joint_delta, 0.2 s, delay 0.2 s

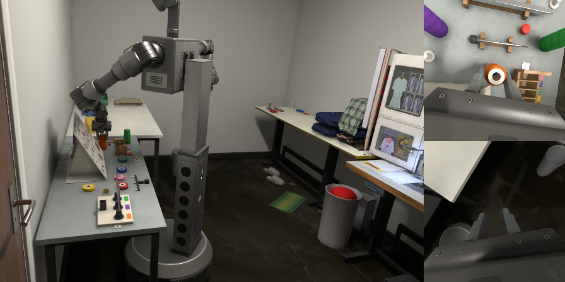R joints -15 99 -91 101 46 -7 -83, 152 -674 184, 49 -8 -87, -17 -98 0, 38. L joints 51 15 -88 81 -47 -32 -105, 488 9 79, 19 -34 -92, -87 -50 0, 40. Torso joints 925. Base. Camera -700 1648 750, 27 -91 -31, -95 -31 9

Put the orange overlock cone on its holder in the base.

R499501498504504497497500 L501591526676503459539496 B500500500
